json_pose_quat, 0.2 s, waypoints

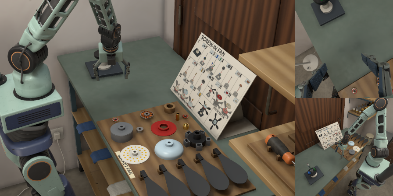R 391 105 146, 14 32 -94, 92 -39 0, 108. Base. Camera -299 -1432 1122, 41 73 -54, 87 -49 -1
{"arm": {"position": [0.391, 0.105, 0.146], "rotation": [0.098, -0.821, -0.542, -0.148], "gripper": 0.108}, "base": [0.000, 0.000, 0.000]}

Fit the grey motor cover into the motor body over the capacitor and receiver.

{"arm": {"position": [0.372, 0.047, 0.140], "rotation": [0.096, -0.835, -0.520, -0.155]}}
